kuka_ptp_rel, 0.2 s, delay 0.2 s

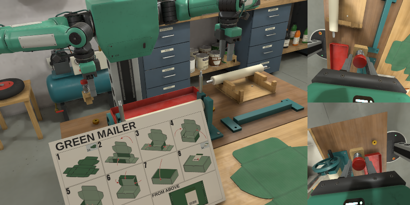R joints 102 57 -94 118 -81 93 -29, 498 -260 996, 0 0 -100, -100 0 0, 39. L joints 103 54 -91 107 100 -97 143, 552 283 1036, 0 0 -100, 100 1 0, 39. Torso joints 579. Base. Camera 1369 -317 1420, -82 28 -51, 36 93 -8

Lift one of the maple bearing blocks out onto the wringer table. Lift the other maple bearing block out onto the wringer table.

R: PTP_REL {A1 -4.10, A2 -0.23, A3 -2.60, A4 -0.22, A5 -4.88, A6 -4.22, A7 0.27}
R: GRIP(1.3)
L: PTP_REL {A1 -3.79, A2 0.44, A3 -2.11, A4 0.73, A5 -3.76, A6 4.29, A7 0.13}
L: GRIP(0.3)
